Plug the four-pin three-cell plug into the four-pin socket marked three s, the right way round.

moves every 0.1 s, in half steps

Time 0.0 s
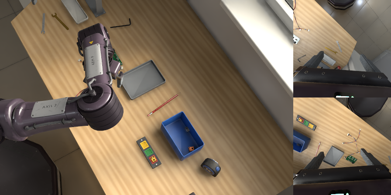C567 R480838414500600500407500538110e483736347 L398839498500600500407500538110e349813430

R498498498 L496498497
hold
R506496499502506500500
R518492499504512501500
R531490497506518501500
R541490495510526504500
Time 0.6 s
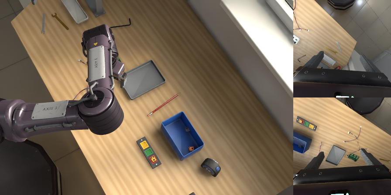C567 R484837414499600503411498545110e484738344 L398839498500600500407500538110e349813430

R552490493511534506500e505518462
R559490488513540508500e504526464
R562494484514544511500e505536458
R562502480514548515500e505546458
R559512478515550519500e503556458
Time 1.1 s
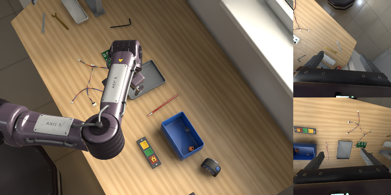C567 R499836412494599515432485572110e485748330 L398838498500600500407500538110e349813430

R553524477516552523500e501564460
R542536481516552527500e499572469
R525548486515552531500e500584478
R507560495512550535500e496588489
R488568510512544539500e493590505
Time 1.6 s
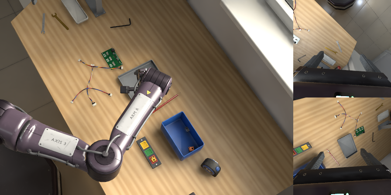C567 R512848408478590537488460591110e485771322 L398838498500600500407500538110e349813430

R469572529511538542500e490596521
R451574546509532544500
R434570564507526544500
R419560579505520543500 L498498500
R410550588503516541500e481570576
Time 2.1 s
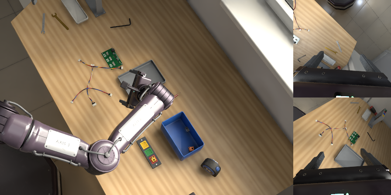C567 R498869423456573552533459585110e481797333 L398838498500600500407500538110e349813430

R403538593502510537500e480556582
R398526594500504535500e476546589
R399514592499500530500
R404502587498498526500
R407496577496496522500
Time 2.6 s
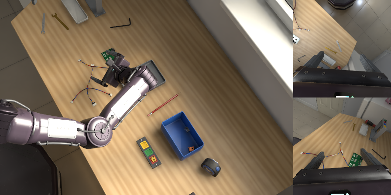C567 R471876450437556554547473584110e474809356 L398839499500600500407500538110e349813430

R415490566497496518500
R425488556498494514500e480496566
R438488544496494510500
R454486533497496506500
R466490522499498504500
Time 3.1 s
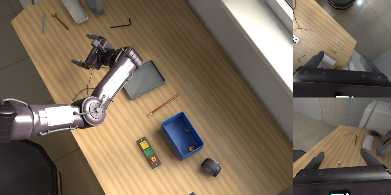C567 R452873465427549548546482587110e469810371 L398839499500600500407500538110e349813430

R478492510500498502500
R489494502
hold
hold
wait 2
R494496497
